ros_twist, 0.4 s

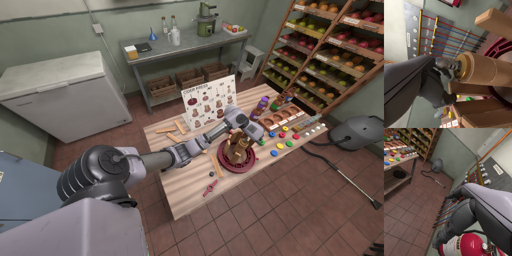R 424 -452 502, 0 0 -100, 100 0 0, 96, tips 15 -12 123, 26 105 124, 5 106 125, -16 106 122, -40 102 103. L 669 259 171, 60 -2 -80, -16 98 -15, 24, tips 15 -21 123, 23 -76 125, 5 -43 72, -11 -41 63, -27 -38 57. Base. Head 65 54. Camera 190 66 789, 24 53 -81, 91 -42 0

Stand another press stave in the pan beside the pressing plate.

right_twist: {linear: {x: 0.000, y: 0.000, z: 0.000}, angular: {x: 0.00, y: 0.00, z: 0.00}}
right_gripper: {position: 0.096}
right_thumb: {thumb_x: 0.000, thumb_y: 0.000, thumb_z: 0.000}
right_index: {index_x: 0.000, index_y: 0.000, index_z: 0.000}
right_middle: {middle_x: 0.000, middle_y: 0.000, middle_z: 0.000}
right_ring: {ring_x: 0.000, ring_y: 0.000, ring_z: 0.000}
right_little: {little_x: 0.000, little_y: 0.000, little_z: 0.000}
left_twist: {linear: {x: 0.000, y: 0.001, z: 0.019}, angular: {x: 0.00, y: 0.01, z: 0.02}}
left_gripper: {position: 0.042}
left_thumb: {thumb_x: -0.001, thumb_y: 0.012, thumb_z: -0.001}
left_index: {index_x: 0.000, index_y: 0.000, index_z: 0.000}
left_middle: {middle_x: 0.000, middle_y: -0.002, middle_z: 0.005}
left_ring: {ring_x: 0.000, ring_y: 0.003, ring_z: 0.001}
left_little: {little_x: 0.000, little_y: 0.001, little_z: 0.004}
cmd_vel: {linear: {x: 0.000, y: 0.000}, angular: {z: 0.000}}
head: {pan: 0.00, tilt: 0.00}
